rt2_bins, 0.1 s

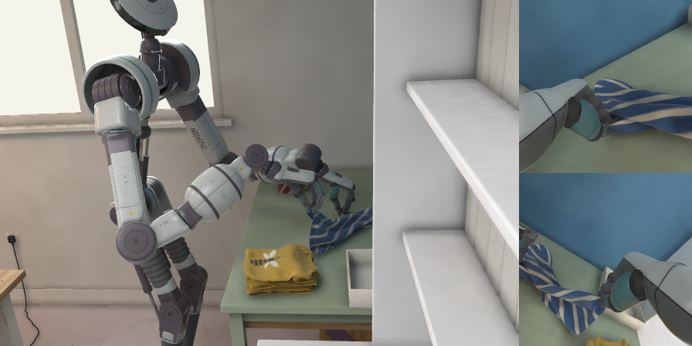R 621 -129 966, 31 3 -95, 95 10 31, 0, tips 21 47 154, 31 62 155, 6 62 154. L 683 176 817, 4 1 -100, -92 -38 -4, 0, tips 20 -45 154, 30 -62 155, 6 -61 154. Base. Camera 907 -1690 1685, -26 90 -35, 96 26 -7

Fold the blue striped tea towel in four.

0 127 131 131 128 128 127 255 128 128 128 128 128 128 128 128 128 127 131 139 130 125 126 255 128 128 128 128 128 128 128 128 128 128 128 128
